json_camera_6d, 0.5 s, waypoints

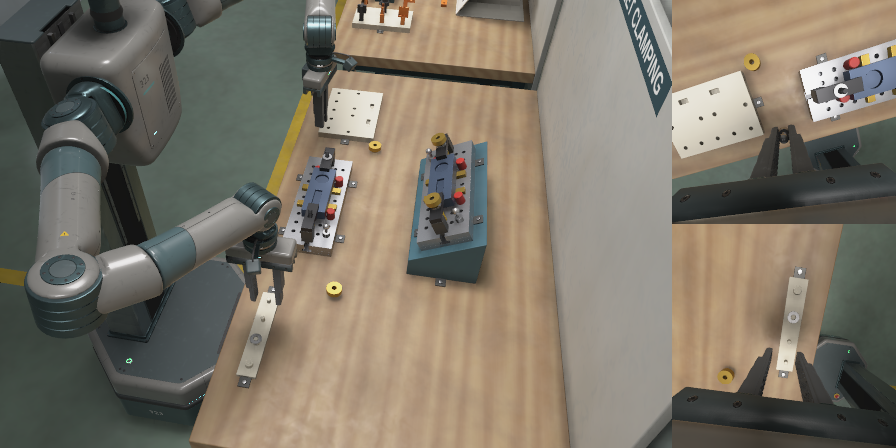R -144 148 1246, -1 69 73, -98 -14 11, 42. L -40 -282 1627, 0 69 72, -32 68 -65, 17. Base. Camera 1936, 1 -69 -72
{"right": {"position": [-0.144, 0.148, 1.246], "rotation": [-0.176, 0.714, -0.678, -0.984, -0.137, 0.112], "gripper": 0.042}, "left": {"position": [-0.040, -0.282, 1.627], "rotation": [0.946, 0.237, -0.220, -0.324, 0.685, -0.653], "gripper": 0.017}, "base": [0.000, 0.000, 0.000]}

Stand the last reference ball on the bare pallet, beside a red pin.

{"right": {"position": [-0.166, 0.219, 1.225], "rotation": [-0.176, 0.709, -0.683, -0.984, -0.137, 0.112], "gripper": 0.042}, "left": {"position": [-0.060, -0.208, 1.559], "rotation": [0.905, 0.309, -0.293, -0.426, 0.650, -0.629], "gripper": 0.000}, "base": [0.000, 0.000, 0.000]}
